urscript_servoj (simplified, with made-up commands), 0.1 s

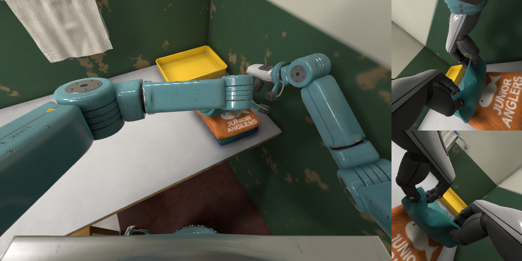R joints 40 26 -24 95 42 -67 -5, 593 -185 163, 18 9 -98, 84 50 20, 2, tips 18 40 123, 22 58 125, 4 57 124. L joints 77 -4 -89 79 24 -86 81, 536 -90 163, 18 8 -98, -98 7 -17, 3, tips 17 -40 122, 21 -59 125, 4 -58 124. Torso joints 330. Base. Head 0 56. Camera 131 0 594, 56 0 -83, 0 -100 0
right: servoj([0.7011, 0.4609, -0.4108, 1.6525, 0.7259, -1.1672, -0.0922])
right: rq_move(249)
right: set_thumb([0.018, 0.040, 0.123])
right: set_index([0.022, 0.058, 0.125])
right: set_middle([0.004, 0.057, 0.124])
left: servoj([1.3515, -0.0782, -1.5605, 1.3780, 0.4189, -1.4976, 1.4114])
left: rq_move(246)
left: set_thumb([0.017, -0.040, 0.122])
left: set_index([0.021, -0.059, 0.125])
left: set_middle([0.004, -0.058, 0.124])
set_torso([0.330])
set_base([0.000, 0.000, 0.0000])
set_head([0.0005, 0.9797])

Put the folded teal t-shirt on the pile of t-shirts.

right: servoj([0.6834, 0.4658, -0.4157, 1.6518, 0.7230, -1.1656, -0.0933])
right: rq_move(255)
right: set_thumb([0.018, 0.063, 0.113])
right: set_index([0.020, 0.040, 0.117])
right: set_middle([0.005, 0.049, 0.121])
left: servoj([1.3301, -0.0772, -1.5634, 1.3728, 0.4161, -1.4781, 1.4123])
left: rq_move(255)
left: set_thumb([0.018, -0.061, 0.113])
left: set_index([0.020, -0.043, 0.118])
left: set_middle([0.004, -0.051, 0.121])
set_base([0.000, 0.000, 0.0002])
set_head([0.0007, 0.9784])
